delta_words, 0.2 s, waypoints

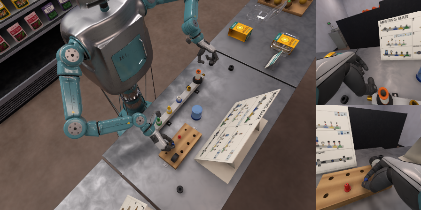R -15 1004 378, 62 78 14, 21 0 -98, 0, tips 15 36 124, 16 57 125, 6 44 70. L 194 877 789, -6 90 -44, -99 1 15, 15, tips 17 -26 106, 17 -68 108, 7 -44 74. Base. Camera 1049, -8 85 52, 100 9 0

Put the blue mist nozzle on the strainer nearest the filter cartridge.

R right 0 open 1t501511497i502489496m500500497 L open 1t500500500i500500500m500500500
